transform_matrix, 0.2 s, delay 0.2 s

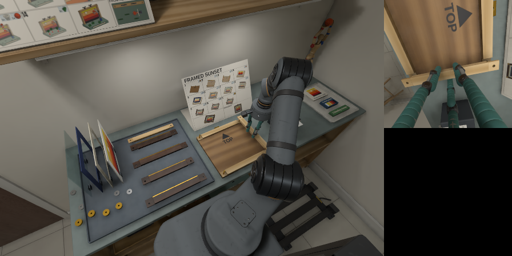R 421 -422 55, 0 0 -100, 85 52 0, 38. Base. Head -26 50. Camera 9 136 826, 58 -28 -77, -43 -90 0
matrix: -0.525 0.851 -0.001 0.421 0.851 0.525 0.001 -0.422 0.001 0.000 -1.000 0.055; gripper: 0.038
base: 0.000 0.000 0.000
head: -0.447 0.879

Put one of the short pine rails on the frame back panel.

matrix: -0.524 0.852 0.001 0.421 0.852 0.524 0.001 -0.422 0.001 0.002 -1.000 0.050; gripper: 0.028
head: -0.445 0.879
